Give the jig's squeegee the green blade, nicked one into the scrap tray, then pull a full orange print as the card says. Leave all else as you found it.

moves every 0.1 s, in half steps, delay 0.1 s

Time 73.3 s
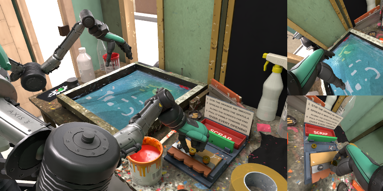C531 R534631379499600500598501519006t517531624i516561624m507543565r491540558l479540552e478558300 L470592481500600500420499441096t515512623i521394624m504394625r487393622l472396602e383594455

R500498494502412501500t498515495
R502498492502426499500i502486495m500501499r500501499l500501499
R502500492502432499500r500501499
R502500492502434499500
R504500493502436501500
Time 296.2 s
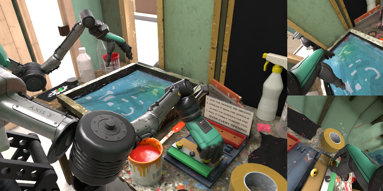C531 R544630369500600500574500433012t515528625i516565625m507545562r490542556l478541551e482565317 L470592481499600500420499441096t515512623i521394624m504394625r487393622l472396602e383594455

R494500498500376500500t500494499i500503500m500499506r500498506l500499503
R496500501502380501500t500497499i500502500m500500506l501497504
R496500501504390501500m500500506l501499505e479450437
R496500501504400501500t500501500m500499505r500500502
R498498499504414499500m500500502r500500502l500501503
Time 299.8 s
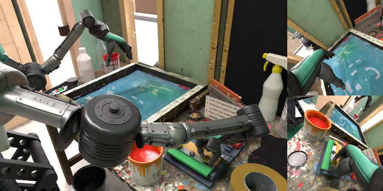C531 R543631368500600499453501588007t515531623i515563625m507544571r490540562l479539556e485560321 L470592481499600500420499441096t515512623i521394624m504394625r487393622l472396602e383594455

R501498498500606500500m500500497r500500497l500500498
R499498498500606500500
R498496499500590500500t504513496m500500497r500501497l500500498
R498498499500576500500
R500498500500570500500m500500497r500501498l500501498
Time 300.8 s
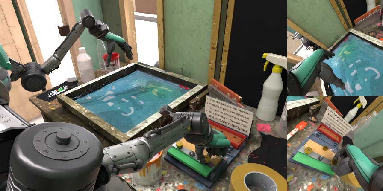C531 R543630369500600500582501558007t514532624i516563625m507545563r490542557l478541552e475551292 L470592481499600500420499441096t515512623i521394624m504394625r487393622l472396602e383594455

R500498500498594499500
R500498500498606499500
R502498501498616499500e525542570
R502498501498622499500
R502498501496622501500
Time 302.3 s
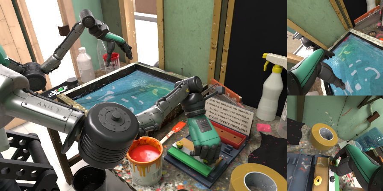C531 R544630369500600500533500406008t515530624i515561625m507545563r490543556l478542551e483568327 L470592481499600500420499441096t515512623i521394624m504394625r487393622l472396602e383594455

R500496500500456500500t500499500i500501500
R500498500500410500500t500498500i500501500
R496498499500384500500t500498500i500501500
R494500498502378501500t500498500i500502500e482458390
R494500498502378501500t500496500i500505500m500500502r500499502l500499501
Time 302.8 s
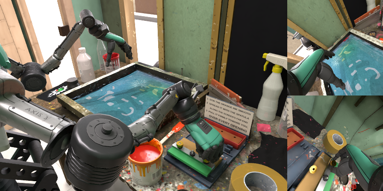C531 R544630369500600499582499443012t515527624i515564625m507545563r490543556l478542551e481565314 L470592481500600500420499441096t515512623i521394624m504394625r487393622l472396602e383594455

R496500499502380501500i500505500m500498506r500500504l501497503
R496500501502386499500m500499506r500499503l500499504
R496500501504394499500m499500506r500498506l500499503e483456451
R498500499504408501500i500501500m499500506r500498505l500501504
R501498498502422501500m500499504r500499505l501499504
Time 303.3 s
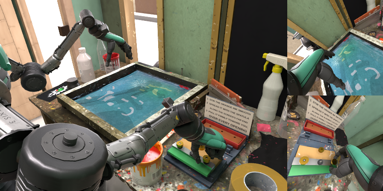C531 R542630369500600499592501540018t516523624i515569625m506544570r490541562l478540555e476553294 L470592481500600500420500441096t515512623i521394624m504394625r487393622l472396602e383594455

R501498498502432501500m500500502l501499504
R502498499504436501500m500500501
R502498499502436499500
R502498501502434499500
R500500500502432501500
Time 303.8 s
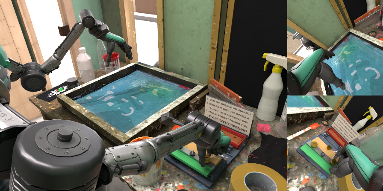C531 R543630368500600499553501585018t516523624i515570625m506543574r490540566l479539559e476551293 L470592481499600500420500441096t515512623i521394624m504394625r487393622l472396602e383594455

R500500500502430499500
R500500500502410499500
R500500500502392499500
R499500502502392499500
R500502500501402498500
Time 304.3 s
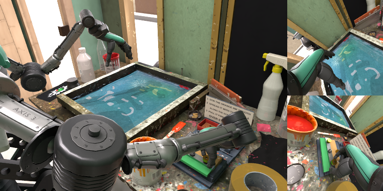C531 R543631368500600500477500597018t516523624i515570625m506543574r490540566l479539560e481559305 L470592481499600500420500441096t515512623i521394624m504394625r487393622l472396602e383594455

R500500500500420500500
R498498499498456499500
R498498499
R501500496496498499500
R501500498
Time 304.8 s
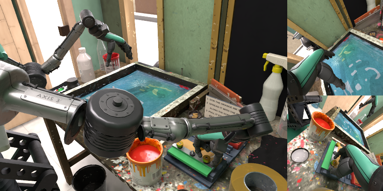C531 R543631368500600500437500578018t516523624i515570625m506543574r490540566l479539560e486560327 L470592481499600500420500441096t515512623i521394624m504394625r487393622l472396602e383594455

hold
hold
Rt500504500i500496500
Rt500505500
Ri500496500
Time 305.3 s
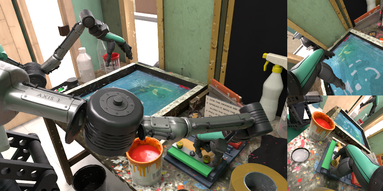C531 R543631368500600500437501577016t516525624i515568625m506543574r490540566l479539560e486560327 L470592481499600500420499441096t515512623i521394624m504394625r487393622l472396602e383594455

Rt500504500i500496500
Rt500504500i500496500
Rt500502499i500497499
Rt500506498i501492498m500500498r500500499l500501498
Rt500510497i501489497m500500497r500500497l501500497
R500500500500514500500t500504499i501494498m500500497l501500497
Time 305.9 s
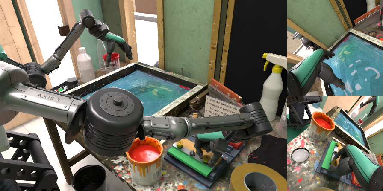C531 R543631368500600499437501577008t516531624i516564625m506543573r490540565l479539559e486560327 L470592481499600500420500441096t515512623i521394624m504394625r487393622l472396602e383594455

R500498500500546500500t500505499i501494498m500500497r500500497l501500497e487498423
R500496500499574502500t500506499i501493498m500500497r500500497
R501496498499594502500t500508498i500491498m500500497l500500498
R502498501500608500500t501509498i501489497m500500497r500500497l500500498
R500496500501604498500t501510497i502486496m500500497l500500498
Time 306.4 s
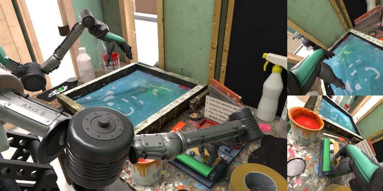C531 R543631368500600498478502598006t516533624i516564625m506544568r491540561l479539555e482559309 L470592481500600500420500441096t515512623i521394624m504394625r487393622l472396602e383594455

R500496500501588498500t500512496i502484495m500500497r499501497l500501498
R502498501500576500500m500500497e485464460
R502498499500570500500t501512496m500501498l500501499
R503498497500568500500m500501498r500501499l500501499
R501498496501566498500m500501499
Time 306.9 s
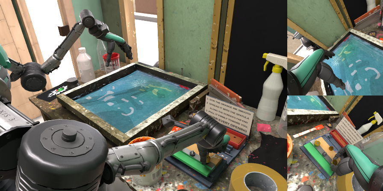C531 R542631369499600499552501585005t516533623i516563625m506544564r490541557l479540552e476552293 L470592481499600500420499441096t515512623i521394624m504394625r487393622l472396602e383594455

R501498496499566498500r500501499l500501499
R503498497498572499500
R505498497498584499500
R503498497498596499500
R504498495498608499500
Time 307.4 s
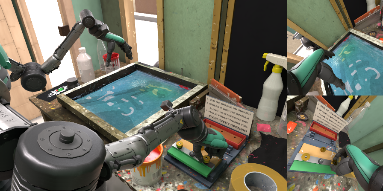C531 R542631369499600500593501537006t517533624i516563625m506545563r490542556l478542551e476552293 L470592481499600500420499441096t515512623i521394624m504394625r487393622l472396602e383594455

R504498495498616499500
R503498497498620499500
R503498497496622501500
R501498496496622501500
R499498498498618501500t499515495i502488496r500501499e515526611
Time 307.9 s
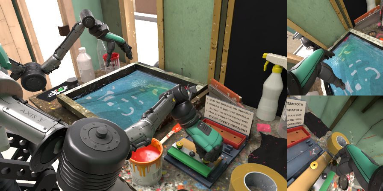C531 R544630369500600501580500440007t517531624i516561625m506545563r490542556l478542551e481564312 L470592481499600500420499441096t515512623i521394624m504394625r487393622l472396602e383594455

R497498497498582501500
hold
R496498499498506499500
hold
R498498499
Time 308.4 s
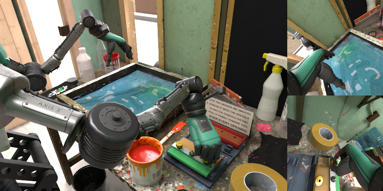C531 R544630369500600500533500405006t515532624i516561625m506545563r490543556l478542551e483568328 L470592481499600500420499441096t515512623i521394624m504394625r487393622l472396602e383594455

hold
R498498499500500500500t501509498i501492498
R498498499500502500500t500501500i500499500
R498498499500486500500t500499500i500501500
R500498500502440501500t500499500i500501500
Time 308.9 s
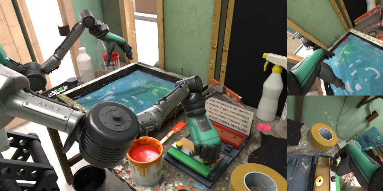C531 R544630369500600499531499405007t515531624i517562625m506545563r490543556l478542551e483568328 L470592481499600500420499441096t515512623i521394624m504394625r487393622l472396602e383594455

R499498498502398501500t500498500i500501500
R497498497500378500500t499498500i500502500
R495500496501376498500t499497500i500504500e480454390
R494500498502374499500t499497499
R494500500502378501500
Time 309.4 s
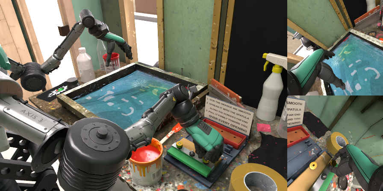C531 R544630369500600499591499458013t516527624i516566625m506545563r490543556l478542551e480562307 L470592481500600500420500441096t515512623i521394624m504394625r487393622l472396602e383594455

R494500500502388501500m500500501r500500501l500500501
R496498501502396501500i499501500m500499505r500499504l500499504e484458456
R496498499502410499500t500499501i499502500m500498507r500497505l500499503
R500496500504424499500m500499507r500498506l501498505
R498498499504432501500m500500506r500500504l500499503
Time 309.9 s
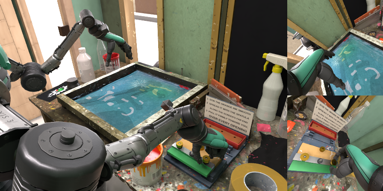C531 R543630369500600498587501549016t515525624i516568625m506543567r490541559l478541554e476552293 L470592481500600500420500441096t515512623i521394624m504394625r487393622l472396602e383594455

R501498498502434499500m500500502r500500504l500500503
R501498498502434499500m500500502r500500502l500500502
R500498500502434499500m500500502r500500502
R499500502502432501500r500500502l501500501
R500500500502424499500l501500501
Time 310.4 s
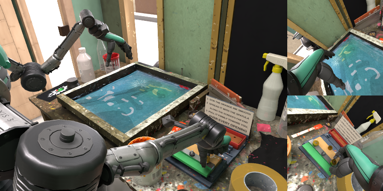C531 R543630368500600499544501590017t515524624i516570625m506543573r490540565l478540558e476552294 L470592481499600500420500441096t515512623i521394624m504394625r487393622l472396602e383594455

R500500500502404499500
R501500498502392499500l500499501
R502500501502396499500
R500502500501406498500
R498500501498430499500
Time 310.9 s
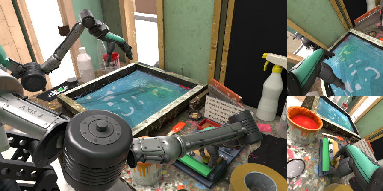C531 R543631368500600500464500593017t515524624i516570625m506543574r490540566l479539559e483560313 L470592481499600500420500441096t515512623i521394624m504394625r487393622l472396602e383594455

R498498499498464499500
R501498498
hold
hold
Rt500505500i500495500
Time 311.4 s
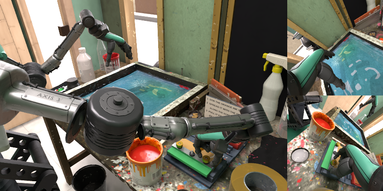C531 R543631368500600500437500577017t515524624i516570625m506543574r490540566l478539560e486560328 L470592481499600500420500441096t515512623i521394624m504394625r487393622l472396602e383594455

hold
Rt500505500i500495500
Rt500504500i500496500
Rt500503499i500495499r500500499
Rt500508498i501490497m500500498r500500497l501501498
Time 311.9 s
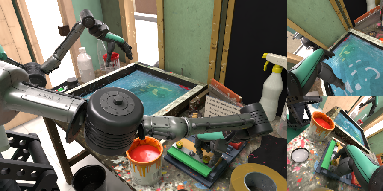C531 R543631368500600500437500577009t515530624i516565626m507543574r490540566l478539560e486560328 L470592481499600500420500441096t515512623i521394624m504394625r487393622l472396602e383594455

Rt501514495i502484494m500500497
Rt501514495m500500497r500500497l501500497
R501498498500518500500t501515496i502484495m500500497r500500497l500500498
R501498498498554499500i503484495m500500497r500500497l500500498e487498411
R501496498498580501500m500500497r500500497l500500498
R499496498499598502500m500500497r500500497l501501498
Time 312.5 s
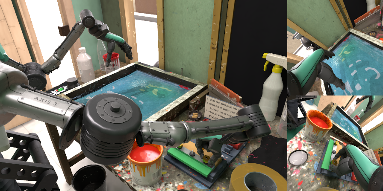C531 R543631368501600499450501587006t515533624i515563625m507543570r490540561l479540556e485560320 L470592481499600500420499441096t515512623i521394624m504394625r487393622l472396602e383594455

R498498499500608500500
R498496499500602500500t503513495m500500497r500501497l500501498
R498496499502586501500
R500498500501574498500
R500498500501568498500m500501498r499501499l500501498
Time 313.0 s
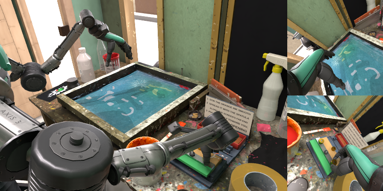C531 R543631368499600499533501595006t515532624i516563625m507543565r491541557l479541553e477555296 L470592481499600500420499441096t515512623i521394624m504394625r487393622l472396602e383594455

R498496499500566500500
R498498499500566500500
R499498502500566500500t502514496m500501499r500502499
R498498499498574499500
R500498500498588499500
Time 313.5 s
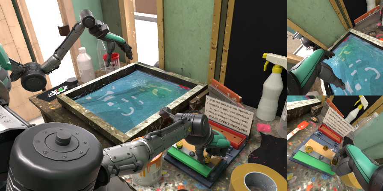C531 R543631369500600500580500560007t515532624i516563625m507545563r490542556l478542551e475552292 L470592481499600500420499441096t515512623i521394624m504394625r487393622l472396602e383594455

R502496501498598499500
R502496501498610499500e521536554
R502498501498618499500
R502498501498620499500
R502498501498622501500t502516495i501486495
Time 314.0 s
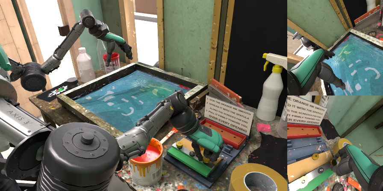C531 R543631369500600500597500475008t516531624i516562625m507545563r490543556l478542551e479560303 L470592481499600500420500441096t515512623i521394624m504394625r487393622l472396602e383594455

R502498499498622501500e521534613
R502498501498614501500
R500498500498572501500
R500498500499530502500
hold
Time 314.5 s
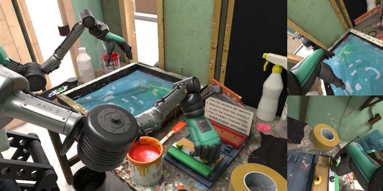C531 R544631369500600500535499406008t515531624i515562625m507545563r490543556l478542551e483568327 L470592481499600500420499441096t515512623i521394624m504394625r487393622l472396602e383594455

hold
R500496500500502500500t503513496i502490497
R500496500500496500500t501504499i501496499
R500496500500456500500t500499500i500501500
R498496499501408498500
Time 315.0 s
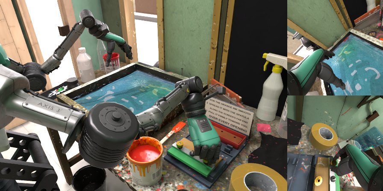C531 R544631369500600500533500406008t515530624i516562625m507545563r490543556l478542551e483568328 L470592481499600500420499441096t515512623i521394624m504394625r487393622l472396602e383594455

R496498499502384499500t500498500i500501500e487466390
R494500498502378501500t499498500i500502500
R494502498501378502500t499495500i500505500m500500502r500499501l500499501
R494502498502378501500m500499506r500499502
R496500499502386501500t500497500i500504500r500498506l500499504
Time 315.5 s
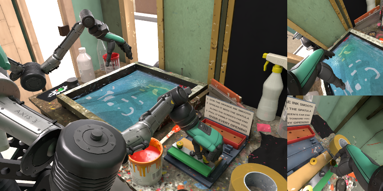C531 R543630369500600499596500473014t515526624i515566625m507545563r490543556l478542551e479560303 L470592481500600500420500441096t515512623i521394624m504394625r487393622l472396602e383594455

R496500499502396499500m499500506r500499504l500499503e485456452
R498500501504408501500m499500506r500499507l501499506
R500500500504422501500m500500502r500499505
R502498499504432501500m500500502r500499503l501499504
R501500498502436501500m500500502r500500502l500500502
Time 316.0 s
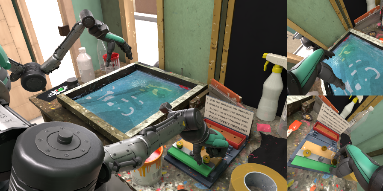C531 R542630369500600499581501558018t515524624i516570625m506544572r490541564l479540557e475551292 L470592481499600500420500441096t515512623i521394624m504394625r487393622l472396602e383594455

R502498499502436499500m500500502r500500501l500500501
R502498501502434499500m500500502
R500500500502434499500
R500498500502430499500
R500500500502410501500
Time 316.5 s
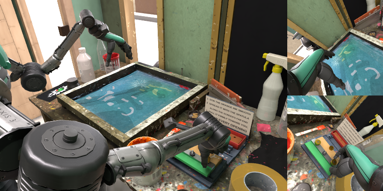C531 R543631368500600499537501593018t515523624i516570625m506544574r490540566l479539559e477553295 L470592481500600500420500441096t515512623i521394624m504394625r487393622l472396602e383594455

R500500500502392499500
R500500500502394499500
R500502500501404498500
R500500500498420499500
R498498499498452499500
